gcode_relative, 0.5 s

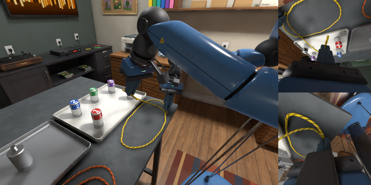R 374 67 849, -14 29 -95, -57 -81 -16, 5. L 392 259 997, 38 6 -92, 5 99 9, 5. Base. Camera 56 482 1223, 68 -53 -50, -61 -79 0

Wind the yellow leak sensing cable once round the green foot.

T1 G91 G1 X5.2 Y-6.1 Z3.0 A-0.6 B-8.0 C5.8 S0.0
T2 G91 G1 X20.9 Y-1.8 Z-27.8 A14.2 B6.5 C-38.1 S0.4
